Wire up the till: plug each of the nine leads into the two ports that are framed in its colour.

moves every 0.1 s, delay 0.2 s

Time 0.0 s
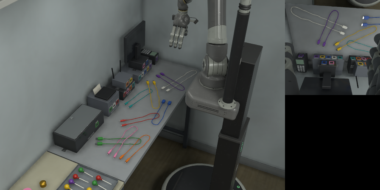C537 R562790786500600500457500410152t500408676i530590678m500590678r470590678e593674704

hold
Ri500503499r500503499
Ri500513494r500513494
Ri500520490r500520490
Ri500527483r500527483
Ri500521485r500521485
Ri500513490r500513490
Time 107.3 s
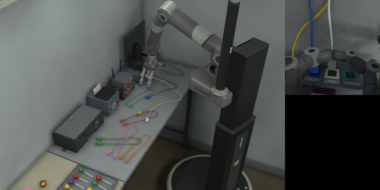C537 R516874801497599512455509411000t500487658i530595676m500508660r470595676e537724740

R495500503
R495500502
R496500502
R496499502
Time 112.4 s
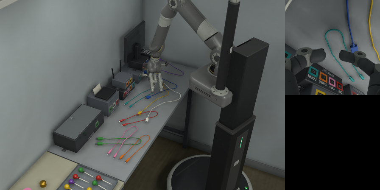C537 R516866768489599494535498406024t500475658i530624657m500522660r470625657e550707742

R501513482497487499500e492510500
R501507491498494500500e495506499
Re499502500
hold
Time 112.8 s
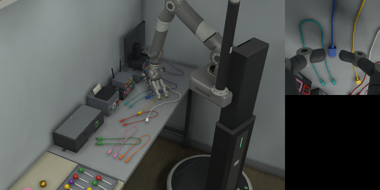C537 R517873756493599486559493420024t500475658i530624657m500522660r470625657e546711742

hold
R500504501502499499500t500506500m500496500
R499509500505498498500m500495500
R499514499508498497500m500495500
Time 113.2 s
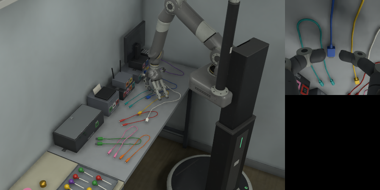C537 R517873756493599486560493420024t500475658i530624657m500522660r470625657e546712742

R499517498509498497500t500501500m500499500
R500516499506498498500t500502499i500497503m500497498r500496504
R500512500503499499500t500498500i500501500m500499500r500500501
R500508500t500500499i500499501m500496499r500498502e493507496
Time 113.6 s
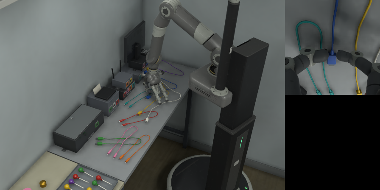C537 R517880755497600496562499422014t500480658i530624657m500518660r470625657e539716736

R500505500t500501500i500501499m500500501r500501499
Rm500499500r500501499
Rt500501501m500501501r500502498
R500501499t500501500i500502498m500498499r500501499
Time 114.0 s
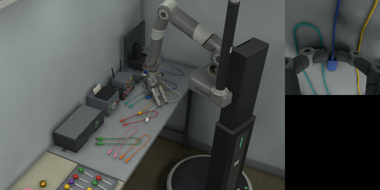C537 R517883756498600498562500422011t500481657i530622660m500515659r470623659e536719735

Rt500503501i500503497m500497501r500502498
R501501499t500505501m500496501
Rm500496501
R500501499t500504500m500495500
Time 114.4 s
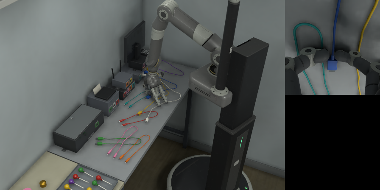C537 R517883756497600498563500422008t500482657i530621660m500513660r470622660e536719735

R500501499t500504500m500495500
R501500499t500504500m500495500
R501496499t500499500m500499499
R501491499t500502499i500502498m500495497r500502498
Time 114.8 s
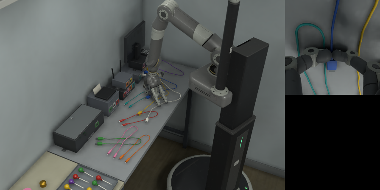C537 R517883756497600498563500422000t500487658i530621660m500509661r470622660e536719734

R500488500t500503498i500499501m500493496r500499501
R500488500t500504498i500496503r500496503
R500492501i500494504m500493496r500494505
Rt500505497i500493505m500492495r500493506
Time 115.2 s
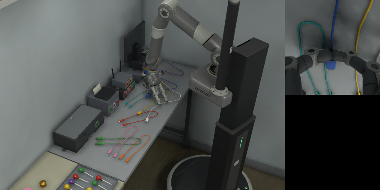C537 R517879755497600498563500422000t500487658i530620662m500507660r470620661e537716733

R500500500i500492506r500492506
Ri500492505
R500499500i500492505r500494504
R501494504499503501500i500493504
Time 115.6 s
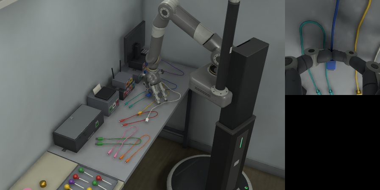C537 R517878755498600498563500422000t500487658i530611668m500507660r470612668e537715732

R502488510498506503500i500492504r500497502
R504481520497511505500r500497502
R507475529496516507500i500494503
R509474540497522507500i500495502
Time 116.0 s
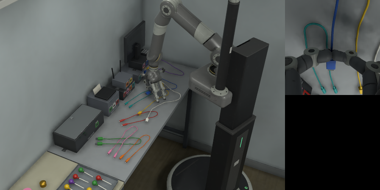C537 R517874758494600496557500418000t500487658i530601673m500507660r470607671e540712734

R510477548498527505500
R510483553499530502500
R509489555501532500500e502503505
R510492557501533499500
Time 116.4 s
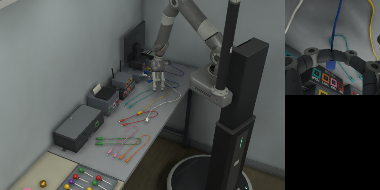C537 R521863777484599497524501403000t500487658i530595676m500507660r470605672e552705743

R510493558501533498500
R506493552501529498500
R503495543501524498500
R501496531501517498500
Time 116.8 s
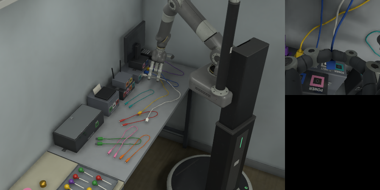C537 R525860802487599505475501403000t500487658i530595676m500507660r470605672e550709745

R500498520501511499500
R500499509
hold
R500500500
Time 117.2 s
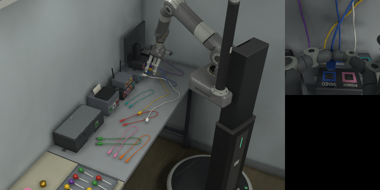C537 R526858814490599508454503411000t500487658i530595676m500507660r470605672e546715745

hold
R499500500
R498500501499500499500
R496499502
R492500504498500499500
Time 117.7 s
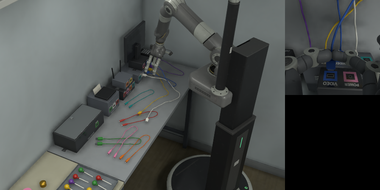C537 R526858814490599508454503411000t500487658i530595676m500507660r470605672e545715745

R490499505498500499500
R492500505
R493500504499500499500
R494499503
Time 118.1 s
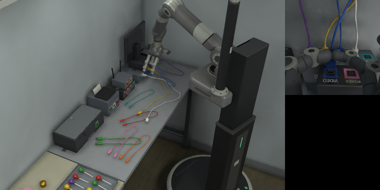C537 R522858816492600505454501411000t500487658i530595676m500507660r470605672e543718745

R495500502
R496500502
R496500502
R496500501
